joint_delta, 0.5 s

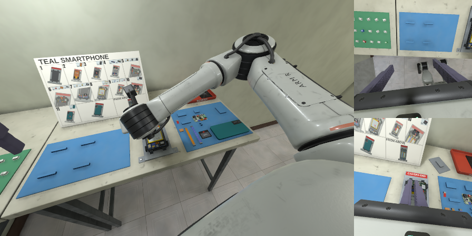R joints 104 23 -108 119 -130 90 -70, 527 -101 65, 73 -17 -66, -18 -98 5, 8. L joints -34 136 54 100 127 -92 44, 419 249 208, 0 0 -100, 0 -100 0, 128. Torso joints 292. Head -28 42. Camera 144 -39 407, 65 -35 -67, -48 -88 0

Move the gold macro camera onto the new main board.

R487490491492483494508499 L500500500500500500500500
